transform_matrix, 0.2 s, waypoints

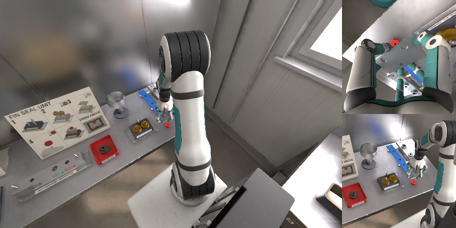R 469 -196 118, 0 0 -100, 100 -8 0, 53, tips 0 -40 146, 56 -18 146, 15 28 144, -15 28 144, -53 -16 146. Camera 1 137 831, 49 -40 -77, -63 -78 0
matrix: 0.081 0.997 0.003 0.469 0.997 -0.081 0.000 -0.196 0.000 0.003 -1.000 0.118; gripper: 0.053; thumb: 0.000 -0.040 0.146; index: 0.056 -0.018 0.146; middle: 0.015 0.028 0.144; ring: -0.015 0.028 0.144; little: -0.053 -0.016 0.146

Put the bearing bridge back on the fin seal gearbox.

matrix: 0.081 0.997 0.000 0.491 0.997 -0.081 0.002 -0.158 0.002 -0.001 -1.000 0.134; gripper: 0.038; thumb: 0.000 -0.016 0.136; index: 0.022 -0.007 0.138; middle: 0.019 0.003 0.135; ring: -0.019 0.003 0.136; little: -0.019 -0.009 0.136
